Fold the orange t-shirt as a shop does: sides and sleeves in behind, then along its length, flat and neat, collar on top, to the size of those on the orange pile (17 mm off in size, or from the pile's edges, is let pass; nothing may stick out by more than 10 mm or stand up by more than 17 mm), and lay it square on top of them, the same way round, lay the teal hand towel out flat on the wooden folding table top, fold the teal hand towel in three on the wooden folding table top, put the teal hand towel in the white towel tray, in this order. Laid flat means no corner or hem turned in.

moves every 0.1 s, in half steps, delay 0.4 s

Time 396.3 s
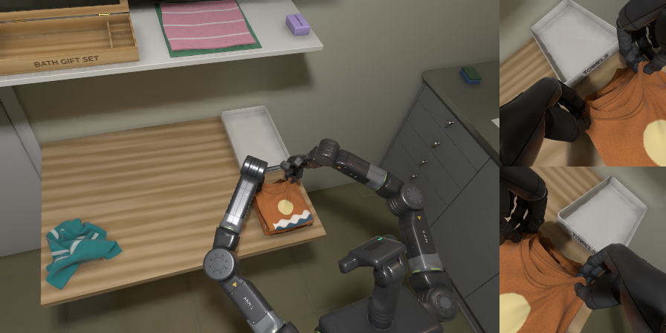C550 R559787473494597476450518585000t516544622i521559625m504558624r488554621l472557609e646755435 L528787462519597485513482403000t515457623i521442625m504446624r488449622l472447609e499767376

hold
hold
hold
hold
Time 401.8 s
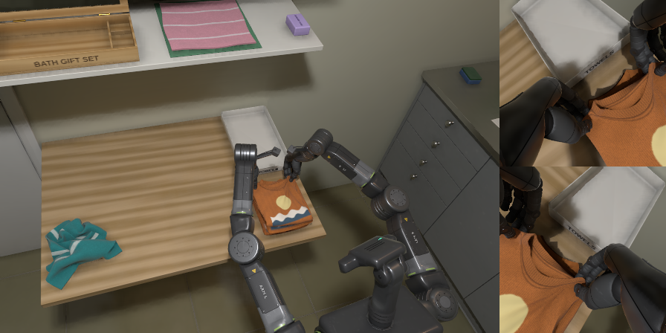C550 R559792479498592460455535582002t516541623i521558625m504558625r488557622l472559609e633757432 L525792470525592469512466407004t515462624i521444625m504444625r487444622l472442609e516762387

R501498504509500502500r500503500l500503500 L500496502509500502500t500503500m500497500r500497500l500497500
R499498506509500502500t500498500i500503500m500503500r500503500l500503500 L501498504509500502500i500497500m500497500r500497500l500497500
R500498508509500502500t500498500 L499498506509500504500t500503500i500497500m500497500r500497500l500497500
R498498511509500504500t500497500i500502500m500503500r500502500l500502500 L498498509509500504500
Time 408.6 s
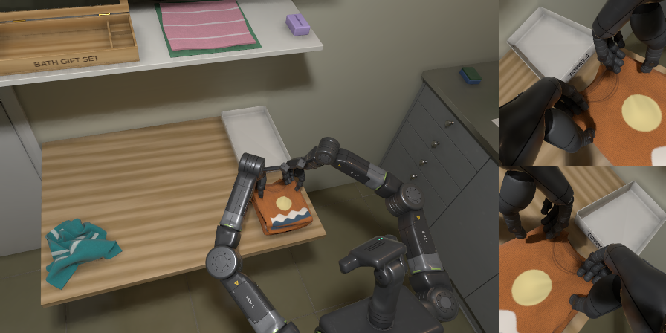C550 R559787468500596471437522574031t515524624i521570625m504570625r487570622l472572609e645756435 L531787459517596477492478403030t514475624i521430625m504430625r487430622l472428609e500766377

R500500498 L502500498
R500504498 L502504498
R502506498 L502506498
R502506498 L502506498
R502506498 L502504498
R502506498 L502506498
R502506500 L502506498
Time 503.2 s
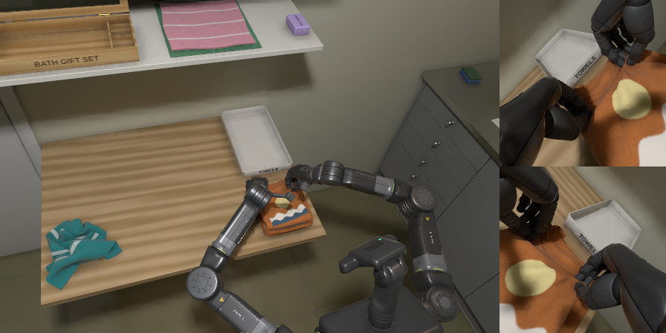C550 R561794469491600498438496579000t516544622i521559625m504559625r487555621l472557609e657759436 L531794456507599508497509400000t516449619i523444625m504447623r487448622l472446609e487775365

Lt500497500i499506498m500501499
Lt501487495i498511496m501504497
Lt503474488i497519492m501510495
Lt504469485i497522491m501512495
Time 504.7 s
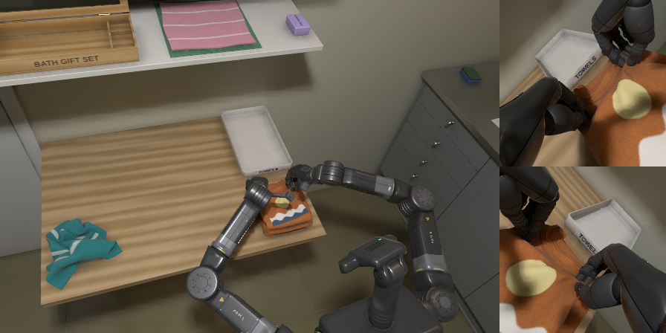C550 R561794469491600498438496579000t516544622i520559625m504558625r487554622l472555609e657759436 L531794456507599509497509400000t513448623i523448626m502454625r488453622l472451609e487775365

L501498494488498501500t501510502i498499499m500496500r500498499
L499500494492498500500t501515502i498494499m500492501r500493500l501494500
L498500492494498501500t501511503i498498499m500495501r500499500l500498500
L500500492498498500500t500515503i498494498m500492501r500494500l500494500
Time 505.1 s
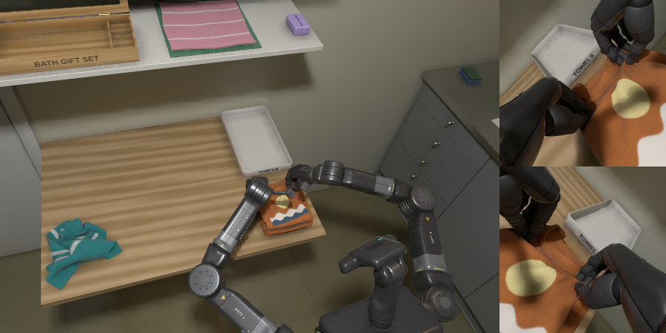C550 R561794469491600498438496579000t516544622i520559625m504558625r487554622l472555609e657759436 L531794456507600502497502400000t514449622i523447626m503452625r487449622l472448609e489773367

L502500489i498496499m501495500r500497500l500496500
L502500489502498500500t500512501i499491499m500491501r500492500l500493500
L502498489t500509500i499495500m500495500r500497500l500497500
L500498490502498502500t500513500i500491500m500492500r500493500l500492500
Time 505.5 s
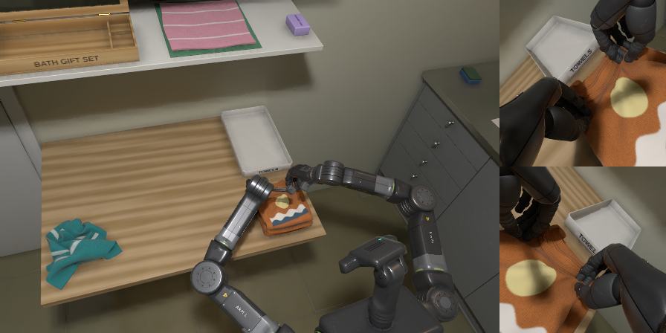C550 R561794469491600498438496579000t516544622i520559625m504558625r487554622l472555609e657759436 L531794455507600496498496400000t515459623i521443625m503446625r487444622l473443609e490772368

L500498492502496500500i500494501r500496500l500496500
L503500493502496500500t501513499i501489500m500491500r500492500l500491500
L503500493504498499500t501507500i501492501m500495501r500495500l500495500
L503500495506498501500t500505500i501489500m500492500r500492500l500492500
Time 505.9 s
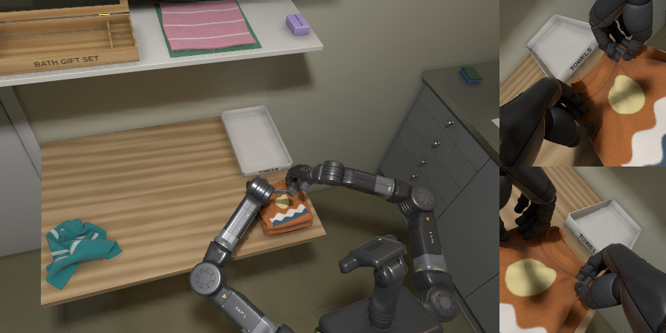C550 R561794469491600498438496579000t516544622i520559625m504558625r487554622l472555609e657759436 L531794453507600496499496400017t515469624i519435624m504439625r487438622l472436609e489772367

L501500496510498500500t500500501i501491501m500493501
L503502495511498502500m500494500
L501502496513498501500m500496500r500498500l500498500
L501502496512500499500i501499501
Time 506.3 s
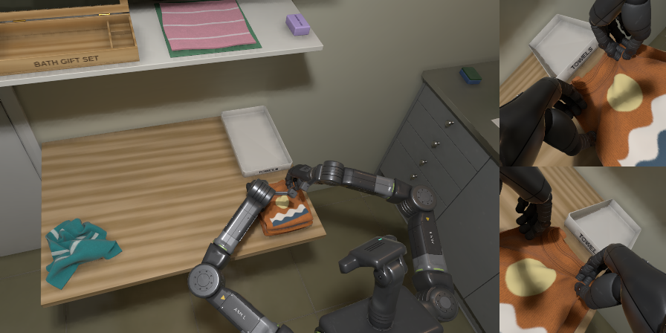C550 R561794469491600498438496579000t516544622i520559625m504558625r487554622l472555609e657759436 L531794452507600498501498400039t515482624i520426624m504431625r487430622l472428609e488773366

L501504496512500499500i501500501
Lt500495499i500501500m500501500r500503500l500502500
Lt500489499i499505500m500503500
Lt501483497i499508499m500505499r500502500
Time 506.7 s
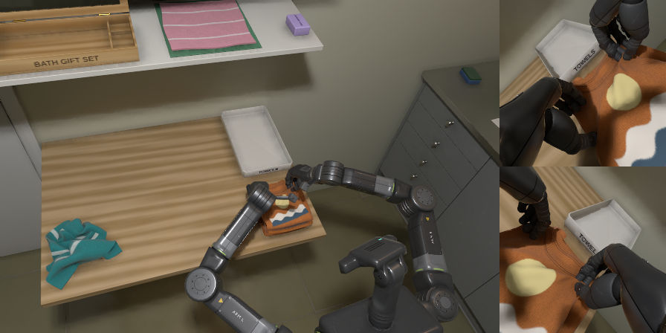C550 R561794469491600498438496579000t516544622i520559625m504558625r487554622l472555609e657759436 L532794451506600505503505400045t515482625i521419625m504424625r487425622l472423609e486774363

Lt501483496i500509499r500501500l501501500
Lt501491498m500504500r500503500l501503500
Lt500499500i500503500r500504500l500504500
Lt500504502l500504500
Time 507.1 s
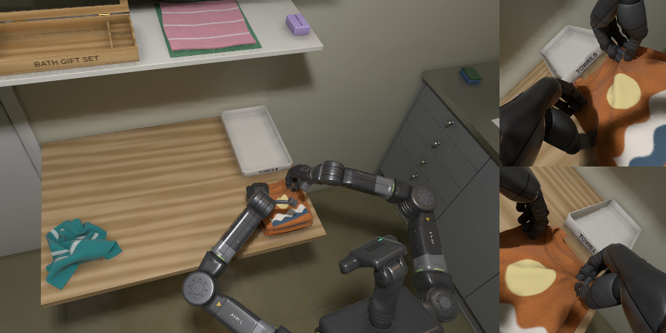C550 R561794469491600498438496579000t516544622i520559625m504558625r487554622l472555609e657759436 L531794451506599511503510401042t515479624i521420625m504424625r487426622l472424609e485776361

Lt500504502i500501500r500503500l500503500
Lt500504501m500501500l500503500
Lt500504501r500502500
L502500500t500504501l500501500
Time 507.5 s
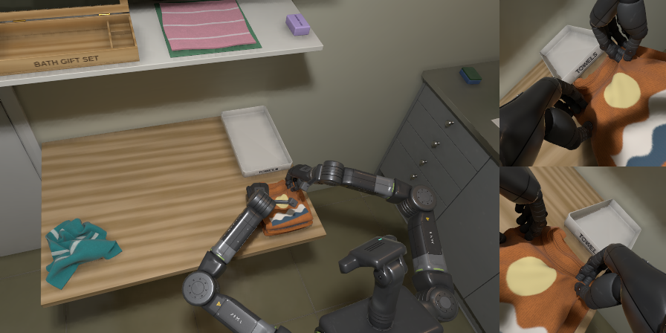C550 R561794469491600498438496579000t516544622i520559625m504558625r487554622l472555609e657759436 L532795451507599511503511401023t516465621i521427625m504428625r487428622l473426609e485776361

L502502502500498500500t500506501r500498500l500498500
L501502504t500508501i500503500r500497500l500497500
L501502506502500500500t500508502i500504501
L501502506t500504501m500502500r500501500l500501500
L501502504502500500500i500499500m500500501r500503500l500503500
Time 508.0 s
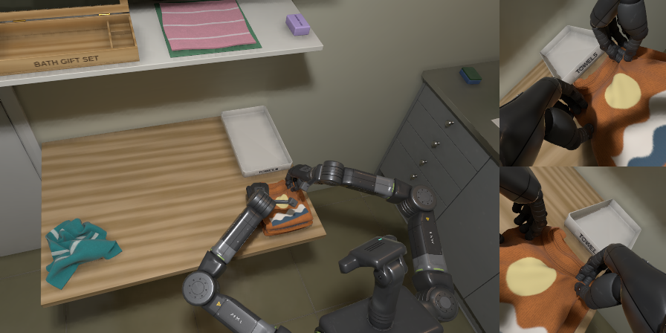C550 R561794469491600498438496579000t516544622i520559625m504558625r487554622l472555609e657759436 L532795452507599511503511401026t515469623i521427625m504430625r487433622l472430609e485776361

L503504503t501489498i500504499m500503500r500505500l500505500
L501504504502500502500t502478493i500510497m500506498
L501504506504500501500t503470489i500514496m500508497
Li500513497m500507498r500502500l500502500
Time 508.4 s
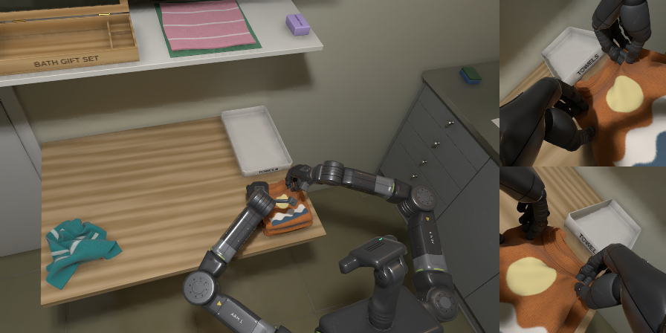C550 R561794469491600498438496579000t516544622i520559625m504558625r487554622l472555609e657759436 L531794453507599512503512401027t515473624i521431626m504431625r487431622l472429609e485776362

L502500502t502486495m500506499r500503500l500503500
L502500502502500502500i499510497
L502500502504500501500t502487494i499512496m500507498r500504500l500504500
L502500502t502486494i499513496m501507498r500504500
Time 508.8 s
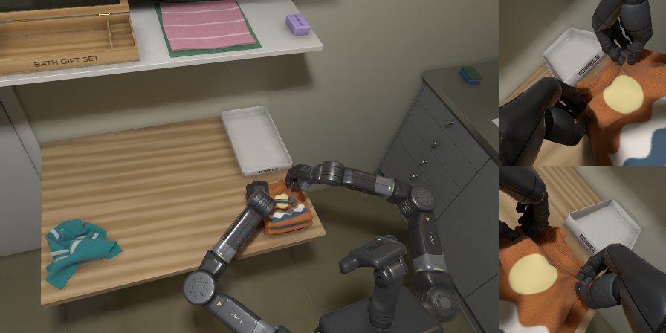C550 R561794469491600498438496579000t516544622i520559625m504558625r487554622l472555609e657759436 L531795454506599514503514401002t516454618i521438623m504436623r487435622l472433610e485777362

L502500502504500499500m501507498l501503500
hold
L502502502502500500500t502485493i499514495m500507498r500502500l500502500
L500502500502500500500m500508498
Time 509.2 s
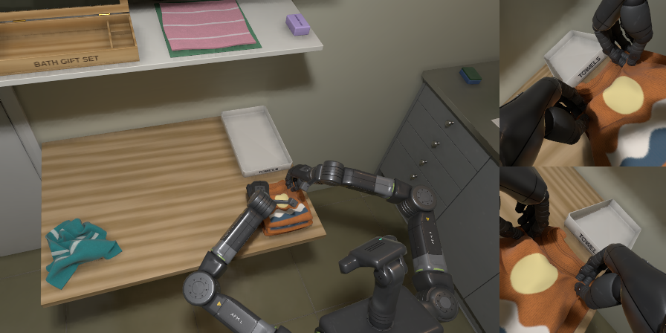C550 R561794469491600498438496579000t516544622i520559625m504558625r487554622l472555609e657759436 L532795454506598516503516401000t516453619i521438624m504438624r487439622l472437610e485777362

Lt502484492i499515495m500508497l500502500
L500502500r500501500
Lr500501500
Lt503483492i500515494m501508497l500501500
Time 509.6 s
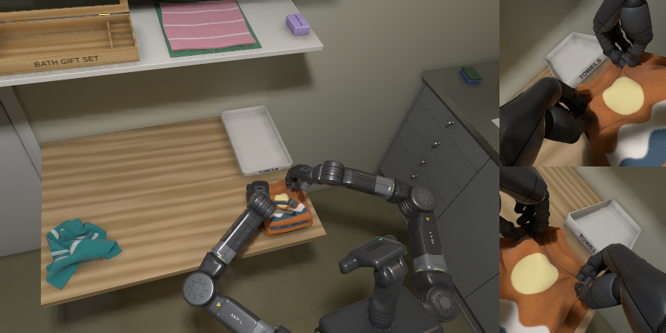C550 R561794469491600498438496579000t516544622i520559625m504558625r487554622l472555609e657759436 L532794455507598518504518402000t516453620i521439625m504439625r487442622l472440610e485777361

Lr500501500
hold
Li499516494
L502502500l500501500
hold
Lt502482491m500509496
hold
Lr500501500
R502498500
R502496500 L502498500
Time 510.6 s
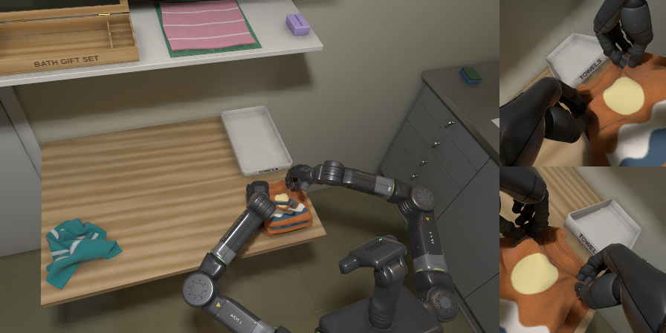C550 R561794469491600498438496579000t516544622i520559625m504558625r487554622l472555609e657759436 L532794455507598519503519402000t516453620i522439625m504440625r487445622l472443609e485778361

R502492500 L502496500
R502490498 L502492500
R502486498 L503488497
R502484498 L503484497
R504484499 L503482495m500508497
R503484497 L503482495
R504484499 L505482495i498517494e500488502
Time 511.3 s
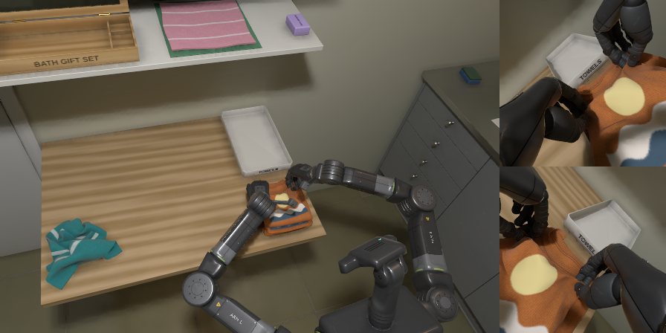C550 R561793469491600498438496579000t516544622i520559625m504558625r487554622l472555609e657758436 L532794455507598519503518402000t516453620i522439625m504441625r487445622l472443609e485777361

R506482499 L505484497l500501500e503486503
R508484498 L508484498m501508497r500501500
R508484498 L508484498t503481491
R508488498 L510486498i500518493
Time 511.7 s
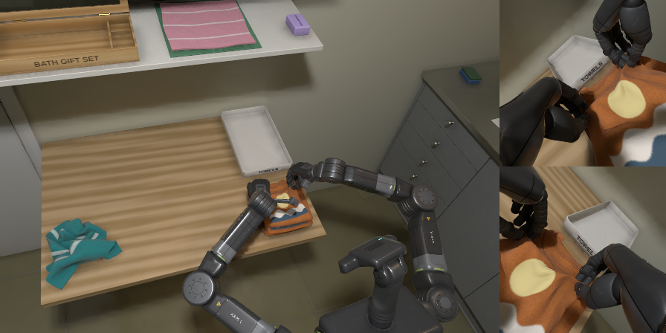C550 R561790469491600498439496579000t516544622i520559625m504558625r487553622l472555609e657757436 L532791454507598519504518402000t516452620i522439625m504442625r487445622l472443609e485776362

R510488498 L510488498m501508496
R510488498 L510488498t503481490m501509496r500501500l500501500
R510488498 L510488498
R508490498 L508490498
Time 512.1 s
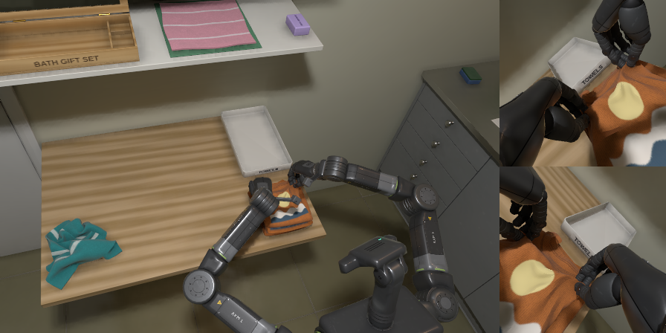C550 R562788469491600498439496579000t516544622i520559625m504558625r487553622l472555609e658756435 L533788454507598519503518402000t516453620i520439626m504442625r487446622l472444609e485774362

hold
L502496498
hold
hold
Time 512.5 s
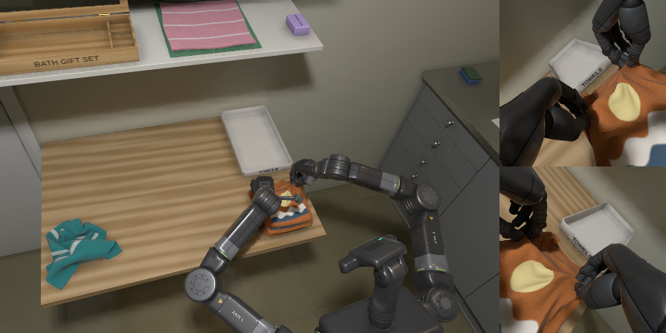C550 R564786469491600498439496579000t516544622i520559625m504558625r487553622l472555609e659755435 L535786454507598519503518402000t516452621i521439626m504442626r487447622l472445609e486773363

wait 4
R504496499 L504496499
R509494502 L506494499
R513490503 L510490500
R513490503 L511490502
R513488503 L513488503
R515488503 L513488505
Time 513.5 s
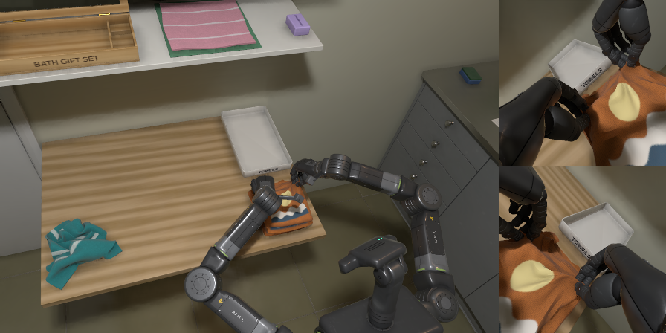C550 R564785469491600498438496579000t516544622i520559625m504558625r487553622l472555609e660755435 L535786454507598519504518402000t516452621i521439626m504442626r487447622l472445609e486772363

R517488504 L515488505
R517488504 L515488503
R515488505 L515488503
R515488505 L513488503
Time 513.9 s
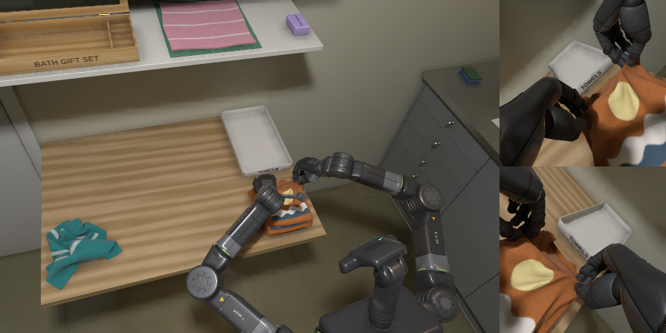C550 R566784470491600498438496579000t516544622i520559625m504558625r487553622l472555609e661755435 L537784454507598518504518402000t516452621i521439626m504442626r487447622l472445609e487771365

R513488505 L513490503
R513490503 L511490502
R511490502 L511490502
R511492502 L508490500
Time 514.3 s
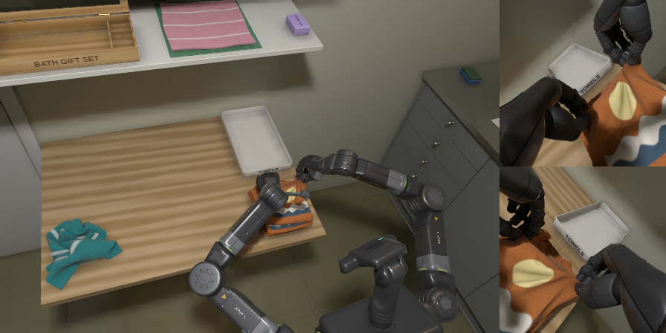C550 R569782471491600498439496579000t516544622i520559625m504558625r487553622l472555609e663754435 L540783455507598519503518402000t516452621i521439626m504442626r487447622l472445609e489770367

hold
hold
hold
Ri500483494
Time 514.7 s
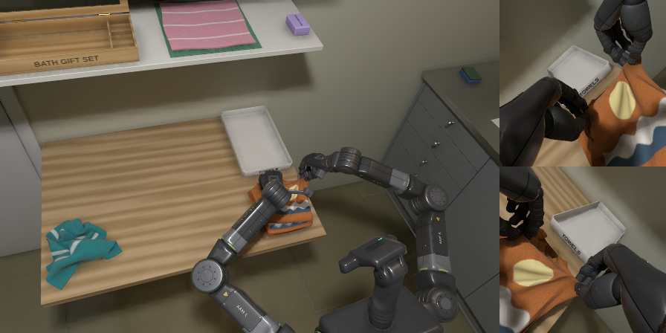C550 R571780472491600498439496579000t516544622i520559625m504558625r487553622l472555609e665754434 L542781456507598518504518402000t516452621i521439626m504442626r487447622l472445609e491769368

hold
hold
R500498498t503523488i500483493m500492496r500499500
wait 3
R501494494 L503494495
R502490489 L502492489
R501486485 L503488485
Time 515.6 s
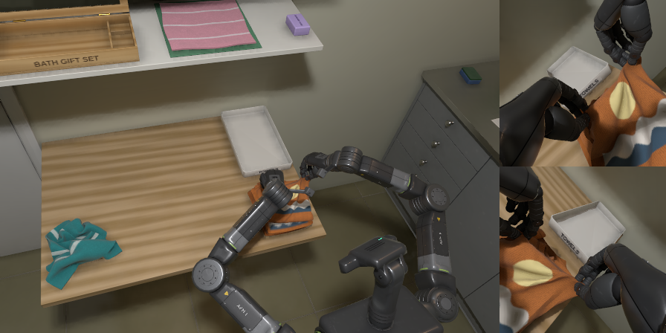C550 R572780473491600498439496579000t517544622i521559625m504558625r487553622l472555609e665754434 L542781457507598519503518402000t516452621i521439626m504442626r487447622l472445609e491769369

R502486483 L502486483
R500486482 L502486481
R500488480 L502488479
R499488478 L499490478
R499492476 L499492478
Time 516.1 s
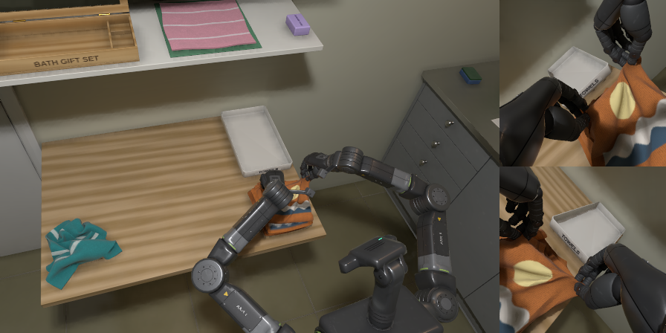C550 R572779471491600498439496579000t517544622i521559625m504558625r487553622l472555609e665753434 L543779455507598519504518402000t516452621i521439626m504442626r487447622l472445609e491768368

R499494478 L499494478
R499496478 L499496476
R499496478 L499498476
R497496476 L497498476
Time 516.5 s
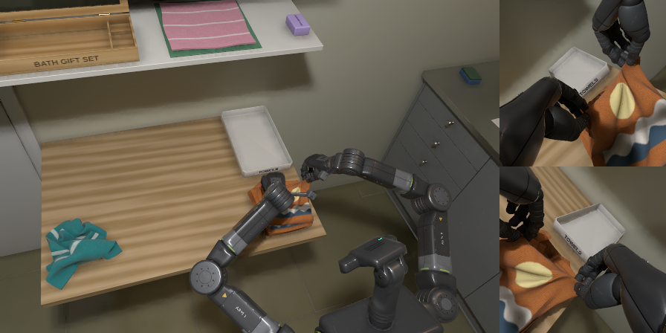C550 R572777468491600498439496579000t517544622i521559625m504558625r487553622l472555609e666752434 L543778452507598519503518402000t516452621i521439626m504442626r487447622l472445609e490768367

R497496478 L497498478
R495496478 L496498480
R496498482 L496498482
R497498484 L497498484
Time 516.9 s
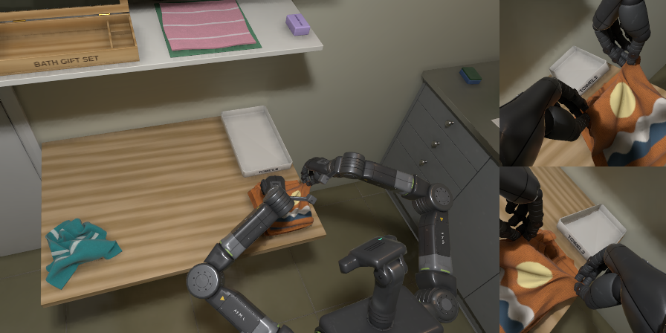C550 R571776464491600498439496579000t517544622i521559625m504558625r487553622l472555609e666751433 L542777448507598519504519402000t516452621i521439626m504442626r487447622l472445609e488768365

R500498490 Le497496495
hold
hold
hold
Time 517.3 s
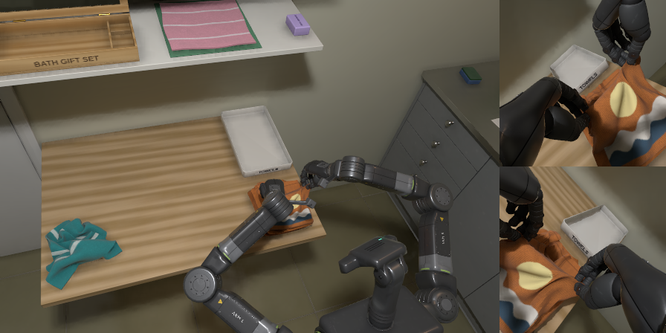C550 R570776460491600498439496579000t517544622i521559626m504558625r487553622l472555609e666751433 L541777444507598519504518402000t516452621i521439626m504442626r487447622l472445609e486768362

hold
R500498500502500502500 L500496500504500501500
R498498502505500503500 L498498502506500501500
R497498505507500505500 L497498505506500501500
R497500507508500507500 L495500507506500501500
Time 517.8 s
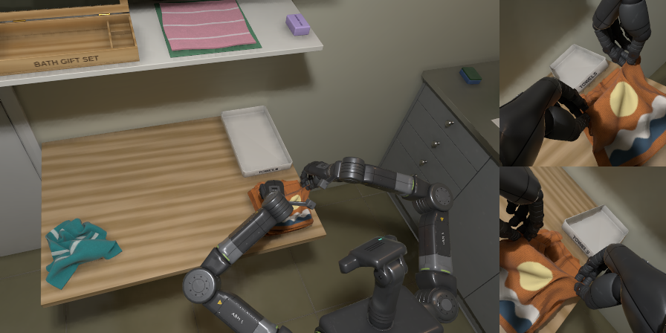C550 R570776459491600498439496579000t517544622i521559625m504558625r487553622l472555609e666751433 L541777443507598518504518402000t516452621i521439626m504442626r487447622l472445609e485767361

R498502509508502507500 L496500509508500500500
R498502509510502508500 L494502510510500500500
R496504509510502508500 L494504510510500500500
R496506509510502508500 L494504510511500502500
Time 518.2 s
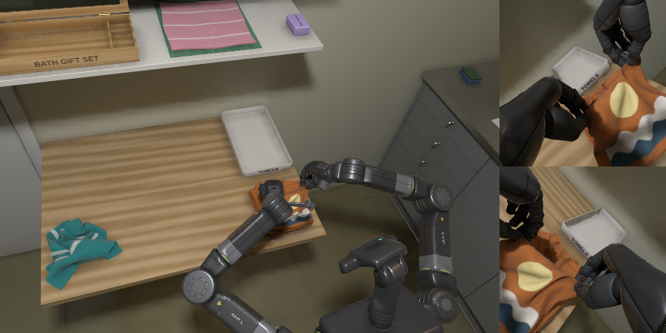C550 R570776460489599501439492579000t517544622i521559626m504558625r487553622l472555609e667751433 L541777444506597522503522402000t516452621i521439626m504442626r487447622l472445609e485768361

R496506511510502508500 L496506509513500501500
R496506511512500508500 L494506510513500501500
R496508511512500510500 L492508512512500499500
R496510511512500510500 L492508512510500500500
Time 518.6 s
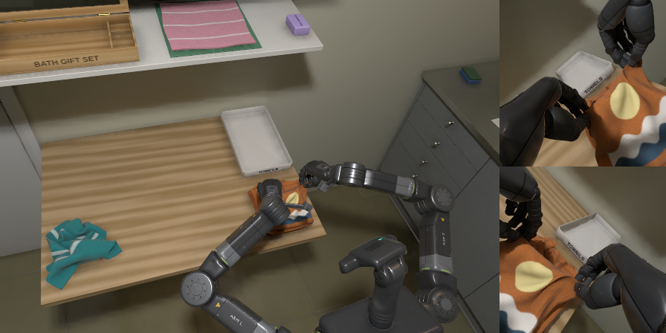C550 R569777462484598507440484579000t517544622i521559626m504558625r487553622l472555609e668753434 L539778446506596528503528404000t516452621i521439626m504442626r487447622l472445609e484770360

R496514511512500508500 L493514514510500500500
R494516511512500508500 L493516514510500500500
R494518510512500508500 L494520511510500500500
R495520507510500508500 L495520507508500500500
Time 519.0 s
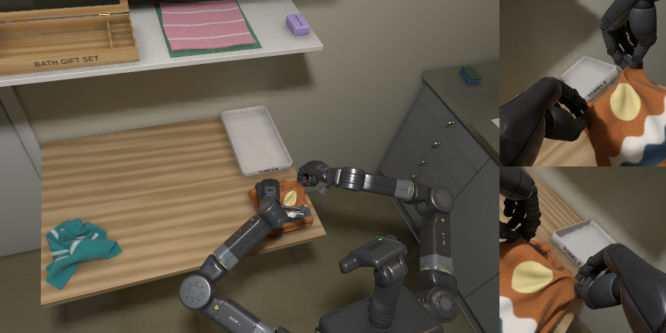C550 R568779465479597515442475577000t517544622i521559626m504558625r487553622l472555609e670755434 L538780449506593535503535406000t516452621i521439626m504442626r487447622l472445609e483773358

R499518504508500507500e504512501 L498520502506500501500
R500518500505500505500 L500518498
R499518496 L501516496
R499520496 L500516498
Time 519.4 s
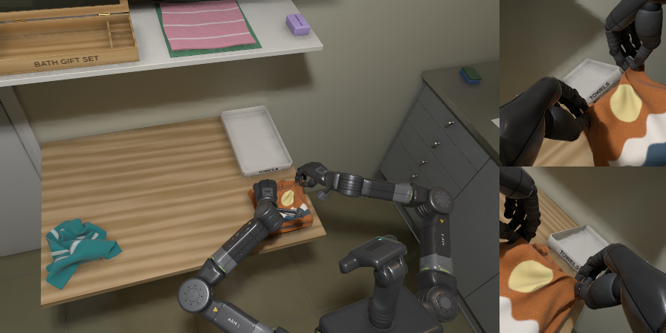C550 R566783468474594522443466575000t517544622i521559626m504558625r487553622l472555609e671758435 L536783452506591541503541409000t516452621i521438626m504442626r487447622l472445609e482777357

R500518498 L500514498
R502516498 L502512498
hold
R502502498
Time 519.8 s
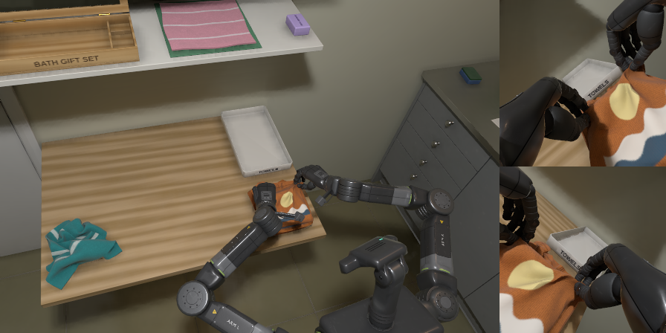C550 R566787468471592525444463574000t517544622i521559626m504558625r487553622l472555609e673761435 L536787452505590543503543410000t516452621i521438626m504442626r487447622l472445609e482780356

L502498498
hold
hold
R500502498498502498500t501517493i500486495m500493498 L499502496496500499500t501487494i499515495m500507497
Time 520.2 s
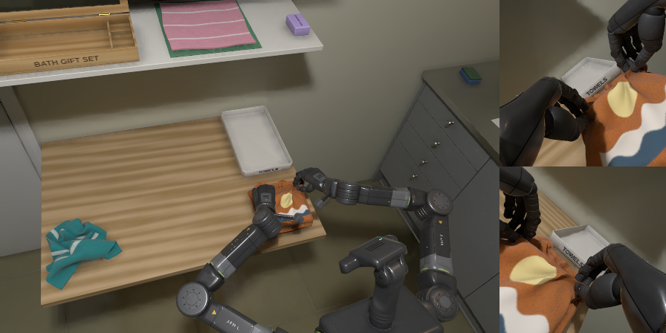C550 R566789468471592525444463574000t517544622i521559626m504558625r487553622l472555609e673763435 L536789452505590543503543410000t516452621i521438626m504442626r487447622l472445609e481781355

R499506496495502497500t501513495i500489496m500495498 L499506494490500500500t501491496i499513496m500506497
R499508496493502495500t500511496i499490496l500499500 L497506495487500499500t500493497i499512496
R499506496493502495500t500514494i499488496m501494497r500499500 L499506496487498499500t501490496i499513496
R499506496493502495500t502523489i499483493m501491496 L499506496487498499500t502481490i499518493m500509496e504488507
R500506498493502495500t502524488 L500506498487500499500t502480490
R500504498493502495500i498482493 L498504498487500499500i498518493
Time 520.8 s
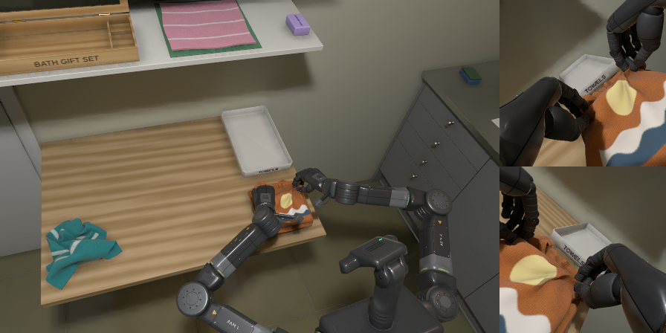C550 R565790468472593524444464575000t517544622i522559626m503558626r487553622l472555609e672763435 L536790452506591540503540408000t516452621i522439626m504442626r487447622l472445609e481781355

R500502498493504495500 L500504498487500499500t502482491i498517493
R500500498493504495500 L500502498487498499500t501486493i498515494m501506497r500501500l500501500
R500500500493502495500 L500500500489498498500t501489495i499514495
R500500502495502497500t501517492i500486495m500493497r500501500l500501500 L500498502491498498500t500494497i498512496m501504498r500499500l500499500
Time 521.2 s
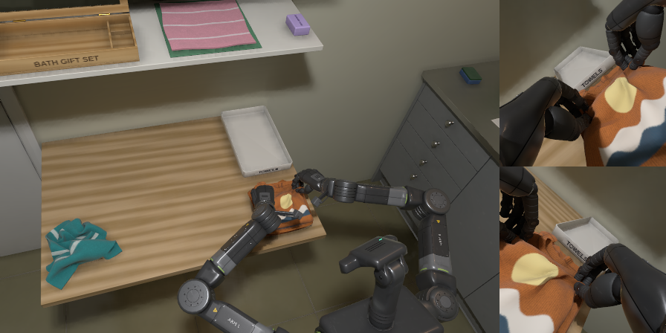C550 R565792467476595519444471578000t517544622i522559626m504558626r487552622l472554609e670762435 L535792451507595531504531405000t517452621i523439626m503443625r487447622l472445609e482779356

R500498502495504497500t500503499i500494498m500498499r500505500l500505500 L501498504492496500500t499505501i499506498m501501499r500495500l500495500
R498498502493504497500t499492502i500499500m500501500r500507500 L501498504492496500500t499512503i499502499m500498500r500492500
R498498502493504497500t498491502i499500500r500506500l500506500 L501500504492496500500t499513503i500501499m500497500l500494500
R498498502493502497500t498488502i500503500m500503500r500505500l500505500 L499500506493498497500t499514502i500497500m500495500r500494500l500494500
